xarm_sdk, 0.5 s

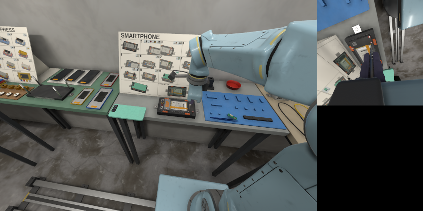R 388 112 99, 0 -1 -100, -100 10 0, 7. Base. Head 8 46. Camera 19 196 427, 69 10 -72, 14 -99 0
arm.set_servo_cartesian([387.9, 112.3, 98.8, -179.9, -0.7, -95.7])
arm.set_gripper_position(82)
base.move(0.0, 0.0, 0.0)
head.move(8.1, 46.0)

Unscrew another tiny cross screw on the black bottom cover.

arm.set_servo_cartesian([386.1, 115.1, 93.8, -180.1, -0.7, -39.5])
arm.set_gripper_position(0)
base.move(0.0, -0.1, 0.0)
